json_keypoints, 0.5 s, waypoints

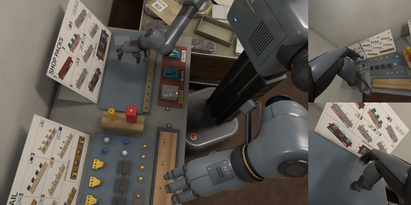R 474 -264 68, 2 -1 -100, 81 -59 2, 72, tips 17 3 124, 28 91 125, 6 92 124, -14 42 56. L 501 347 557, 0 0 -100, -100 0 0, 96, tips 17 13 122, 29 -106 123, 6 -107 125, -18 -107 121. Base. Camera 628 347 1097, -17 -32 -93, -94 34 6
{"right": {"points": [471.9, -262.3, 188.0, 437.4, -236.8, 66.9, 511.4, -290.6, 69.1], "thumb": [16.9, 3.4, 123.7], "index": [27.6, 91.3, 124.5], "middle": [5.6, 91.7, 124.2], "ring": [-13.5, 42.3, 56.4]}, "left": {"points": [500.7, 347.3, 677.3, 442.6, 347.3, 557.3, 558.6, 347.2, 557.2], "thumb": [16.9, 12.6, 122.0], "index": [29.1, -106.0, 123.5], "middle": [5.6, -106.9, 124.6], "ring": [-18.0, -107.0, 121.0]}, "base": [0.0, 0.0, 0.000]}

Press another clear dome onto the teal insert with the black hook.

{"right": {"points": [313.4, -165.4, 226.3, 282.0, -149.4, 105.4, 350.0, -184.5, 107.3], "thumb": [20.9, 43.5, 117.6], "index": [25.7, 70.7, 123.5], "middle": [5.6, 71.3, 121.2], "ring": [-13.4, 42.4, 56.2]}, "left": {"points": [500.4, 347.6, 677.4, 442.4, 347.6, 557.4, 558.4, 347.6, 557.4]}, "base": [0.0, -0.2, 0.000]}
